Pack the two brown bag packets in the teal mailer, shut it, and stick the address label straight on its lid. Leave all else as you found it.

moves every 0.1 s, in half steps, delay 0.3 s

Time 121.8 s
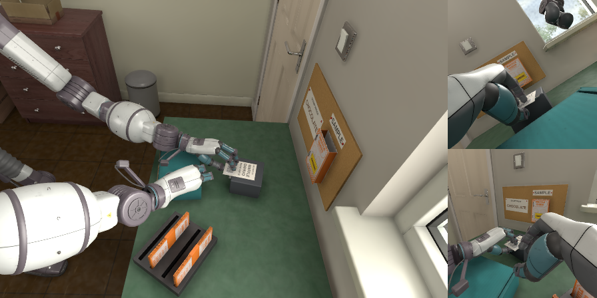C546 R486665376511577563592469522035t521530653i529586654m506586655e378579273 L518688410571569487432572513014t522454653i530421655m506419654e363668479

Lt500499499
Lt500496498i500505498m500501499
Lt501492497i500508498m500503499
L502498500t501490497i500509498m500504499
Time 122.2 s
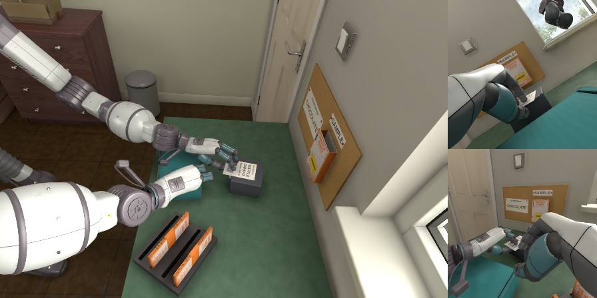C546 R486665376511577563592469522035t521530653i529586654m506586655e378579273 L518688410571569487432572513013t521452654i530420655m506418654e362668479

L504488500
L508476498t501496499i499509498
L512460498
L516444496t500497499i500504498
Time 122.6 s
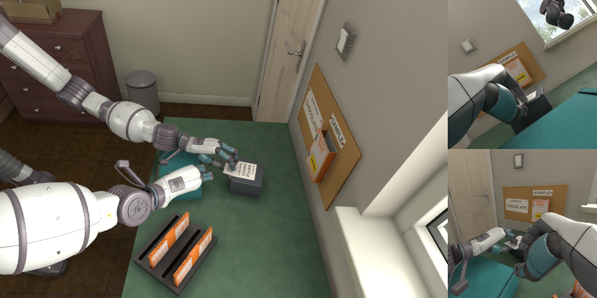C546 R486665376511577563592469522035t521530653i529586654m506586655e378579273 L518687411571569487432572513003t522446651i530423655m506421653e363668479

L524428496t500496499i500500499e542466526
L524422496i500501499e546462528
L508416500t500498499i500502500e534468536
L482418502500500500500t501500500i500501500e514480538
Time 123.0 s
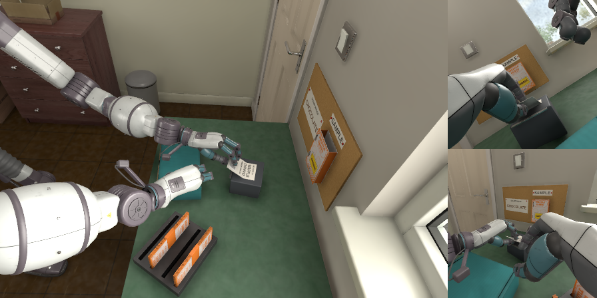C546 R486665376511577563592469522035t521530653i529586654m506586655e378579273 L521678410571569487432572513000t522445651i530429653m506423653e366665482

L446440507498494498500t500503501i500499501m500499501e478510530
L416464507496486498500e444538513
L398492505496482498500t500500501e422560493
L398498503496478496500t500498499i500501499e412562479
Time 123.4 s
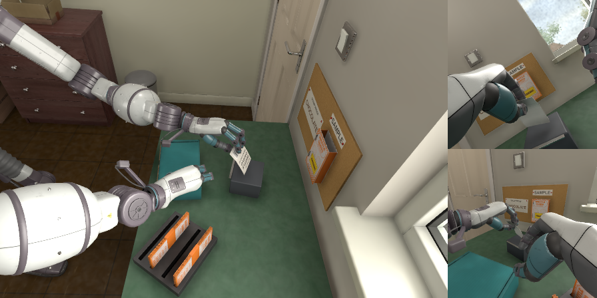C546 R486665376511577563592469522035t521530653i529586654m506586655e378579273 L520661410571569487432572512000t522445651i530428653m506422653e373659488

L400508503496478494500t500496498i500502499m500501499e412558471
L436504503498484496500t500496498i500503499
L474504502t501495498i500503499m500501499
hold
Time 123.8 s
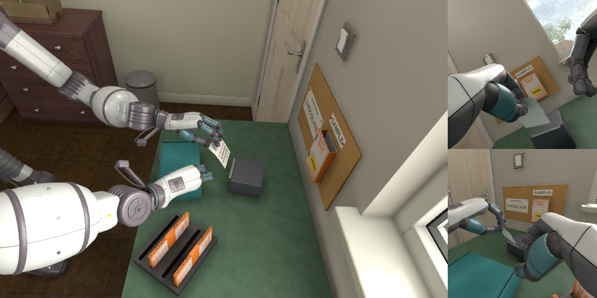C546 R486665376511577563592469522035t521530653i529586654m506586655e378579273 L500659411574567494433574501000t522445651i530428653m506422654e359668489

L502506500
Lm500501500
hold
Lt500496499
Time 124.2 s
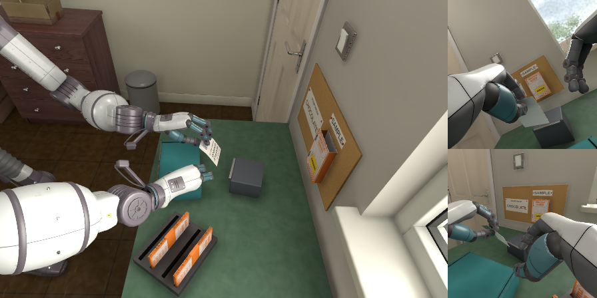C546 R486665376511577563592469522035t521530653i529586654m506586655e378579273 L494659412575566497433575498000t522444651i530428653m506422653e352673486

L486502500496494500500e492504500
L466506502492486498500e482508502
L442508503486478498500i500503499e472512504
L424508503482472496500e462518494
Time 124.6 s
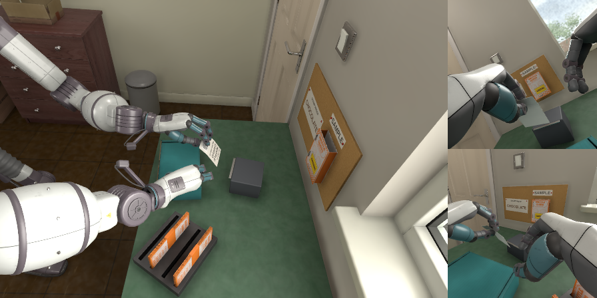C546 R486665376511577563592469522035t521530653i529586654m506586655e378579273 L494659411575566497434575497000t522444651i530428653m506423653e352673486

L428508503482472496500e464518488
L442508501486478496500e478512494
L468502502492486498500e496502502
hold
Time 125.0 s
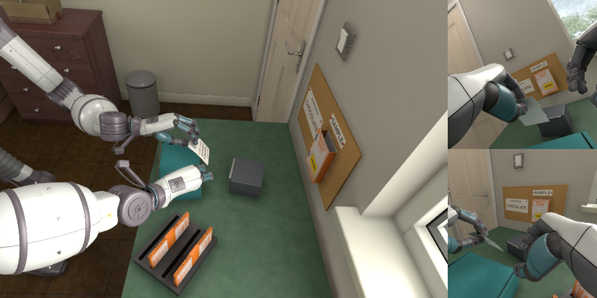C546 R486665376511577563592469522035t521530653i529586654m506586655e378579273 L482661412576565502437575479000t522444651i530428653m506422653e347675486

L500500500
hold
hold
hold
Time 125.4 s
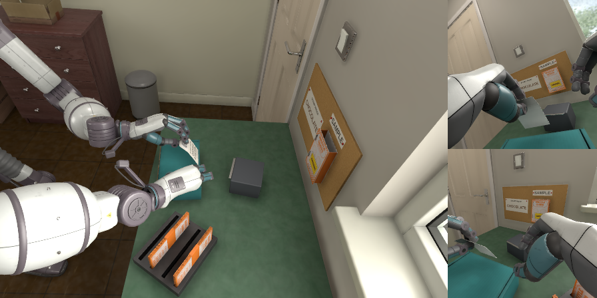C546 R486665376511577563592469522035t521530653i529586654m506586655e378579273 L476661413577564505440574470000t522444651i530428653m506422653e344677486

L500498500
Lt501497499
Lm500502500
hold
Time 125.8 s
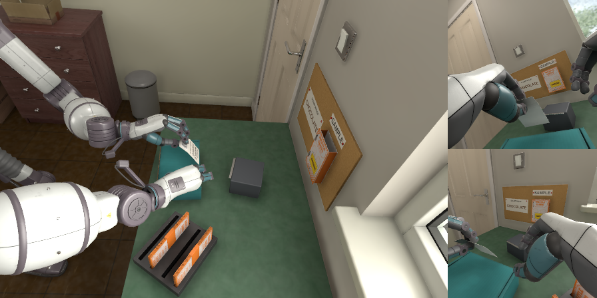C546 R486665376511577563592469522035t521530653i529586654m506586655e378579273 L476662413577564505440574470000t522444651i530428653m506422653e344677486

hold
R502506524 L498510500t500496499i500504499
R507512554 L496522500
R511520582 L492536502502500500500
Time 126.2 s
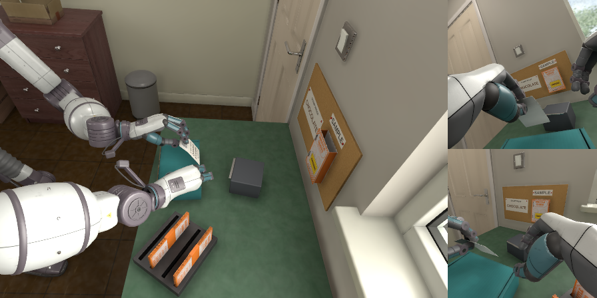C546 R486665376511577563592469522035t521530653i529586654m506586655e378579273 L476661413577564505440574470000t522444651i530428653m506423654e344677486

R515520596 L488542502
R513524600 L480544500t501495498e478506508
R511526596 L474540498e478506508
R507532582 L472536498e476506508
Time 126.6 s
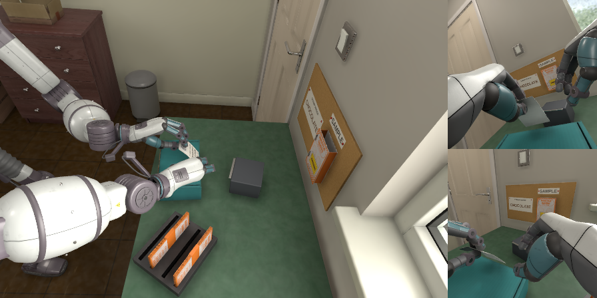C546 R488668388510577563593469522035t521530653i529586654m506586655e380587277 L475666413577564506440575471000t522444651i530428653m506423654e342677486

R501538568 L470538496m500502499
R497538552 L476534496
R496534540 L484528498
R496530520 L492518500
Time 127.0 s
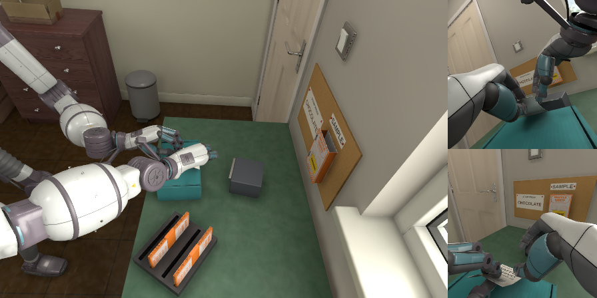C546 R489674407510577563593470523035t521530653i529586654m506586655e384605287 L469675413577564506440575471000t522444651i530428653m506423654e337679488

R496526506 L498506500
R498524494
R496524494
R498518496
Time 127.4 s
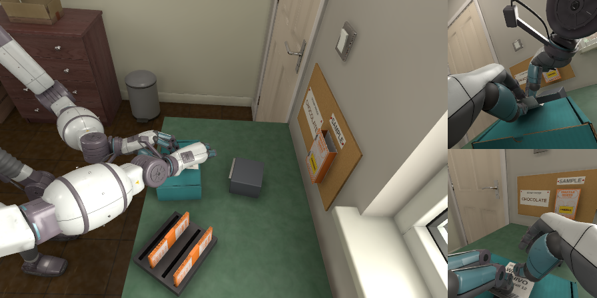C546 R489680413511577563592469522035t521530653i529586654m506586655e383616293 L466679412577564505440575471000t522444651i530428653m505424653e333680488

Rt496498500
Rt495496500
Rt494495501
Rt493494501 Lt500497499i500503499
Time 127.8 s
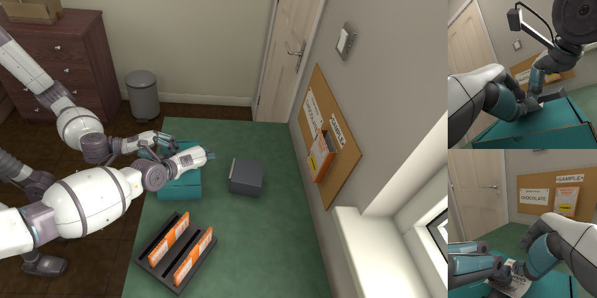C546 R488682412511577563593469522031t525534653i529586654m506586655e382618293 L466680412577564506440575471000t522444651i530428653m505424653e333680488

Lt500499500i500501500m500501500
Rt492493501 Lt500501500i500499500m500499500
Rt491493501
Rt491492501 Lt500501500i500499500m500499500
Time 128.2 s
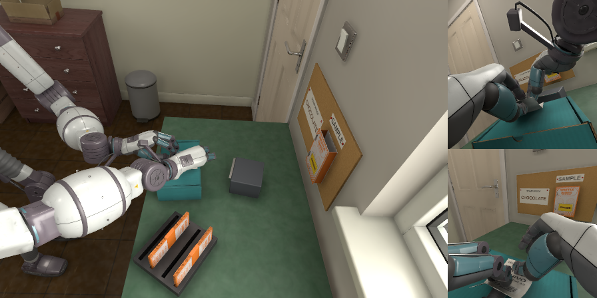C546 R488682413510577563593469522031t525534653i529586654m506586655e383618293 L466680412577564506440575471000t522444651i530428653m505424653e333680488

Rt491492501 Lt500501500i500498500m500498500
Rt490491501 Lt500503500i500496500m500496500
Lt500512500i500492500m500493500
Lt500518501i500493501m500495501
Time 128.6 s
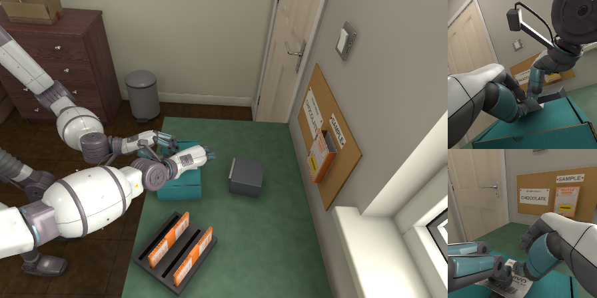C546 R488682413510577563593469522032t524533653i529586654m506586655e383618293 L466679412577564506440575471001t522446651i530427653m505422653e333680488

R500516498t490490500 Lt500519501i500496501
Rt490490500 L500500498t501515501m500500501
Rt489490500 L494500498t502510500i500501500m500502500
L490500496500500502500
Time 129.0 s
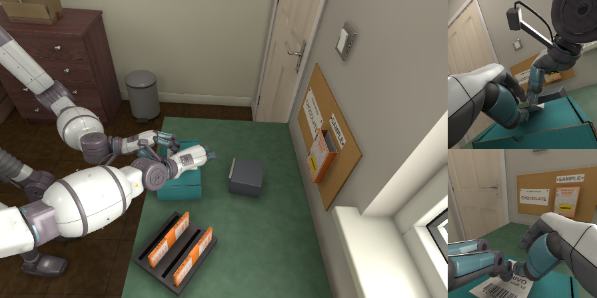C546 R488682413510577563593469522032t523533653i529586654m506586655e383618293 L466680412577564506440575471022t520460652i530419654m505416654e333680488

L488500496t502503500m500503500
L484500496t501501501
L472500496t500500501
Rt489495500 L458496494t500499501e476506510
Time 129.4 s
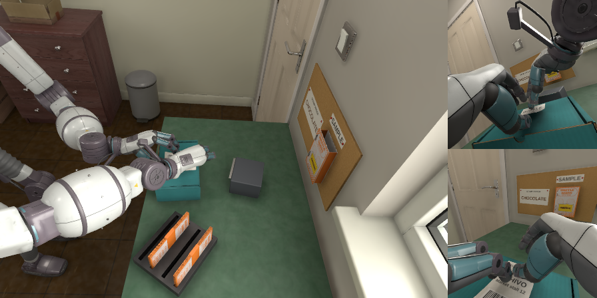C546 R488682413510577563593470522036t522529653i529586654m506586655e383617293 L465679412577564506440575471031t522470652i530420654m505417654e333680488

Rt488498500 L446494491t499499500e470506512
Rt487501500 L444492493t499498500e468508510
Rt487498500 L468498496t499496500
hold
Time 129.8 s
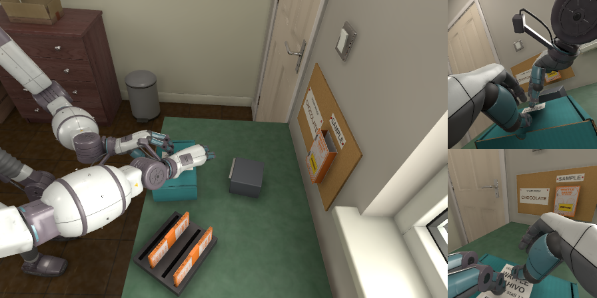C546 R488681413509577563593470522039t523526654i529586654m506586655e383616293 L459679412577564506440575471029t522469654i530420654m505419655e330681489

hold
hold
L502502500
Rt490493499
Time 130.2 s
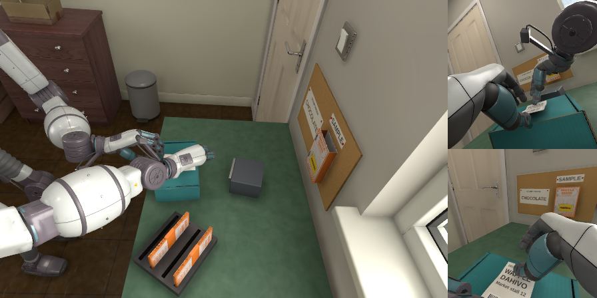C546 R488681413510577563593470522033t520532654i529586654m506586655e383617293 L453678411577564506440574471025t522465654i530420654m505419654e325682490

L504502500
Rt491492499 L506504500
Rt491492500 L504504500
Rt491492500
